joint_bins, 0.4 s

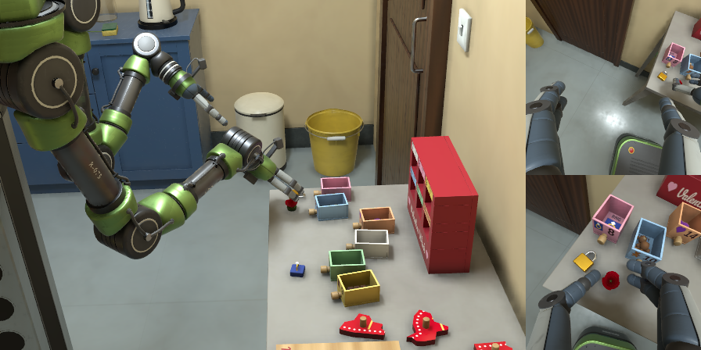R joints -43 13 87 18 -59 91, 547 175 54, 66 6 -75, 33 -92 21, 36, tips 0 -27 145, 12 27 146, -12 27 147. L joints 55 -11 139 63 -115 67, 387 394 201, 63 13 -77, 20 -98 0, 126, tips 0 75 145, 12 -74 147, -12 -74 147. Torso joints 586. Base. Camera 309 -1229 920, 10 86 -50, 99 -15 -6

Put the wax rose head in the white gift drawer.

130 126 125 138 130 113 74 128 128 128 128 128 128 128 128 128 128 128 128 128 128 128 255 128 128 128 128 128 128 128 128 128 128 128 128 128
